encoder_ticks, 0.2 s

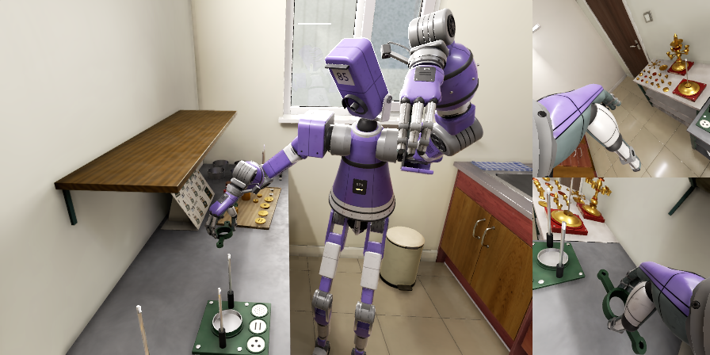R joints 15 47 17 125 29 -93 45, 407 -412 178, 1 3 -100, 82 -57 -1, 57, tips 15 11 124, 24 82 125, 6 83 125, -11 43 56. L joints 131 12 -42 54 48 -112 26, 586 121 620, 0 0 -100, -100 0 0, 96, tips 15 12 123, 21 -106 124, 4 -106 125, -13 -107 122. Torso joints 472. Base. Camera 1240 104 783, -85 -36 -38, -39 92 0
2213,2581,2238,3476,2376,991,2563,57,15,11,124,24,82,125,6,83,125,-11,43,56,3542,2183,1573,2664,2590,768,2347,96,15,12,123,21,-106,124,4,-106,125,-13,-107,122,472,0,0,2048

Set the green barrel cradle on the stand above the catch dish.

2377,2592,2109,3434,2363,942,2595,42,16,41,119,23,67,124,6,66,121,-11,43,56,3541,2184,1573,2664,2590,768,2347,96,15,12,123,21,-106,124,4,-106,125,-13,-107,122,472,0,0,2048
